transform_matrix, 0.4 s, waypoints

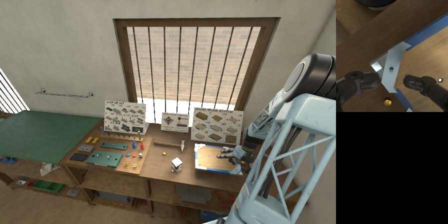R 427 -371 103, -1 1 -100, 85 53 -1, 36, tips 0 -31 158, 30 125 157, 0 28 160, -30 125 156. Base. Head -12 33. Camera 27 184 871, 82 -18 -55, -21 -98 0
matrix: -0.525 0.851 -0.010 0.427 0.851 0.525 0.005 -0.371 0.009 -0.006 -1.000 0.103; gripper: 0.036; thumb: 0.000 -0.031 0.158; index: 0.030 0.125 0.157; middle: 0.000 0.028 0.160; ring: -0.030 0.125 0.156
base: 0.000 0.000 0.000
head: -0.212 0.584

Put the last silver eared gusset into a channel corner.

matrix: -0.524 0.851 -0.011 0.428 0.851 0.524 0.007 -0.371 0.011 -0.005 -1.000 0.114; gripper: 0.035
